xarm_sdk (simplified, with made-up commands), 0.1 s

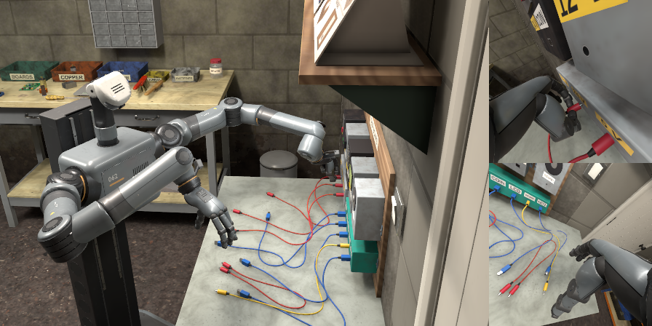R 500 -51 203, 0 0 -100, 100 0 0, 96, tips 17 -13 122, 29 106 123, 6 107 125, -18 107 121. L 547 622 74, 28 15 -95, 27 -96 -7, 0, tips 23 -34 106, 25 -56 109, 6 -45 63, -14 -43 57. Base. Camera 1255 -960 1002, -52 73 -45, 82 57 -3
right.set_servo_cartesian([500.0, -50.6, 202.9, 179.8, 0.0, 90.0])
right.set_gripper_position(850)
right.move_thumb(16.8, -12.7, 121.9)
right.move_index(29.1, 106.0, 123.5)
right.move_middle(5.6, 107.0, 124.6)
right.move_ring(-18.0, 106.8, 121.1)
left.set_servo_cartesian([547.2, 621.7, 73.9, -175.9, -17.9, 14.7])
left.set_gripper_position(1)
left.move_thumb(23.3, -33.8, 106.5)
left.move_index(24.8, -56.2, 108.8)
left.move_middle(5.6, -44.6, 63.4)
left.move_ring(-13.6, -42.9, 56.5)
base.move(0.0, 0.0, 0.0)

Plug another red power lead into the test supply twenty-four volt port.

right.set_servo_cartesian([502.7, -49.9, 201.5, 180.0, 0.0, 90.0])
left.set_servo_cartesian([556.6, 622.7, 72.9, -176.0, -17.9, 14.7])
left.set_gripper_position(0)
left.move_thumb(28.5, -50.7, 98.0)
left.move_index(23.8, -39.0, 96.7)
left.move_middle(5.6, -44.6, 63.3)
left.move_ring(-13.4, -42.5, 56.8)
